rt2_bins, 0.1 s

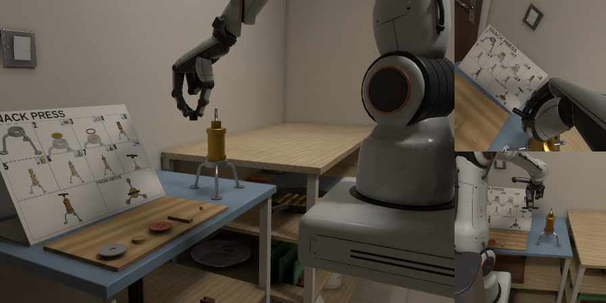R 593 -175 257, 1 0 -100, 100 6 1, 12, tips 21 50 176, 34 82 178, 9 84 178, -15 60 80, -31 60 72. Base. Camera 14 710 324, 47 -87 -17, -88 -47 0

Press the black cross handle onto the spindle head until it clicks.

0 129 111 137 128 128 124 254 128 128 128 128 128 128 128 128 128 128 128 128 128 128 128 128 128 128
